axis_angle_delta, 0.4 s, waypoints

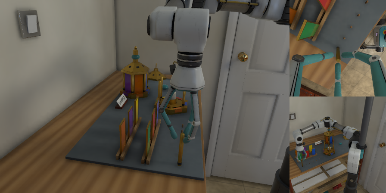R 586 -78 113, 0 0 -100, -79 61 0, 23, tips 0 -19 200, 15 9 199, -15 9 199. Base. Camera 915 326 441, -42 -82 -38, -89 45 2

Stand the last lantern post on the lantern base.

position: 0.0 0.0 -1.5; rotation: 0.44 -0.90 -0.04 0.3; thumb: 0.0 0.0 0.0; index: 0.0 0.0 0.0; middle: 0.0 0.0 0.0
base: 0.0 0.0 0.0
